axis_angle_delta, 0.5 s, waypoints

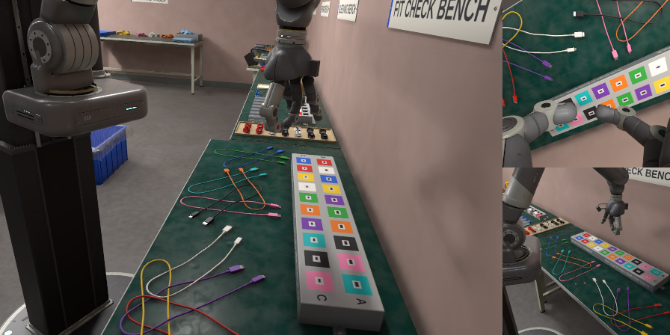R 556 173 1041, 0 0 -100, 0 100 0, 22, tips 0 -24 158, 30 122 159, 0 22 160, -30 122 159. Base. Camera 911 -532 1280, -48 79 -39, 84 54 6

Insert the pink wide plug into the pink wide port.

position: 0.0 0.0 0.0; rotation: 0.84 -0.49 0.22 0.1; gripper: 2.2; thumb: 0.0 0.0 0.1; index: 0.0 0.4 -0.3; middle: 0.0 0.0 0.0; ring: 0.0 0.4 -0.3
base: 0.0 0.0 13.8
